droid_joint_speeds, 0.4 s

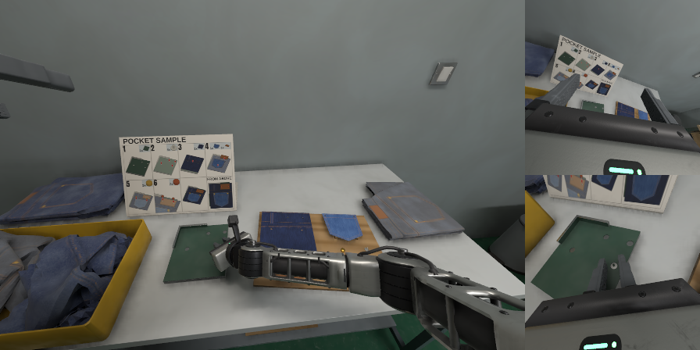R joints 45 17 -81 83 -1 -42 -116, 531 45 834, 72 40 -57, 48 -87 0, 21. L joints 62 67 -18 131 72 -78 -126, 446 243 1301, 87 -31 -38, -20 -93 30, 110. Torso joints 470. Base. Camera 127 -16 1361, 81 -15 -57, -18 -98 0

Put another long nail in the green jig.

[0.04, 0.13, 0.00, 0.26, 0.07, -0.15, -0.02, 0.87, -0.11, 0.03, 0.00, -0.05, -0.02, 0.09, -0.10, 0.00, 0.000, 0.000, 0.000, 0.000]
